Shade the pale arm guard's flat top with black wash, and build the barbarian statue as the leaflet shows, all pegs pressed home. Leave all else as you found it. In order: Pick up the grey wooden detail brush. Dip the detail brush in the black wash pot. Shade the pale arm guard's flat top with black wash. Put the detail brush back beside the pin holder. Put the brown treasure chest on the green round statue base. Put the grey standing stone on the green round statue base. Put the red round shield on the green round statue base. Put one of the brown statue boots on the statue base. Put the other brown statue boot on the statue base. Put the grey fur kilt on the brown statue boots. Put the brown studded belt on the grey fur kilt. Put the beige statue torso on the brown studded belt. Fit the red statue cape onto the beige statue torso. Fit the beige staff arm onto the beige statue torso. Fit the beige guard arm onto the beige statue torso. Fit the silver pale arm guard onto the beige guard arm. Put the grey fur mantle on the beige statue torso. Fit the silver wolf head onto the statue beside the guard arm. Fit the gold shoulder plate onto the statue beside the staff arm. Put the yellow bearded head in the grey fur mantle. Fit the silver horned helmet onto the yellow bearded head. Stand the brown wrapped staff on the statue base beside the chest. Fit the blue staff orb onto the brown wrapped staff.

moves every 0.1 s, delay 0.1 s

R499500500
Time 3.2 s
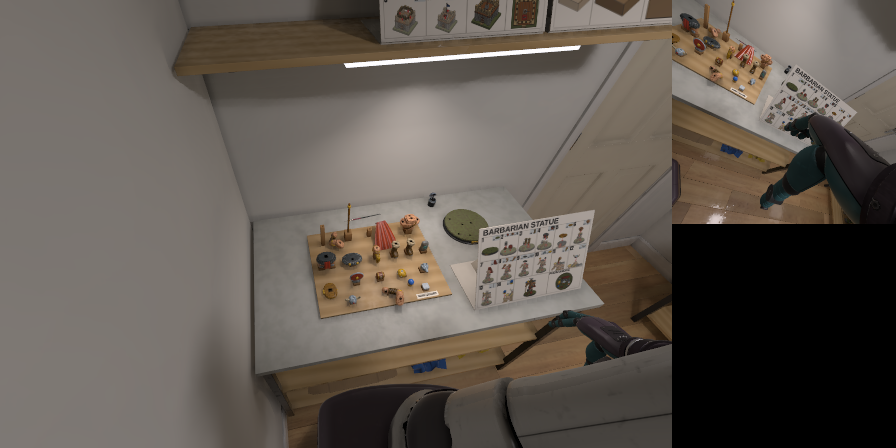C548 R630668311500600500497500600096t515488623i521606624m504606625r487607622l472604602e589544266

Rm500498500
Ri498500500m500481499r500489501l500498501
Ri496500500m500456485r500458494l502476507
Ri495500500m502444462r502436467l506446496
Rm502458456r503448447l507438468
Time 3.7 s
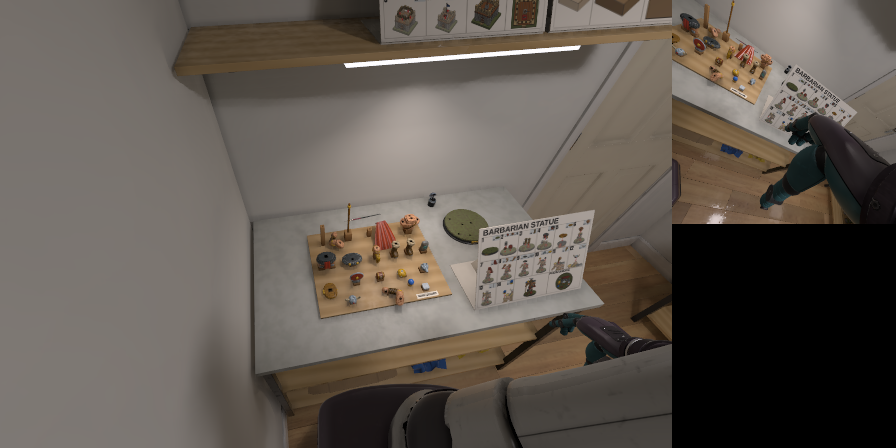C548 R630668311500600500497500600076t515488623i517605624m505553600r488551604l476564606e589544266

Ri498500500m502481468r502475456l504461454
Rl502488462
Rm500499494l500500484
Rt500501500i499499500m500500495r500501495l501501494
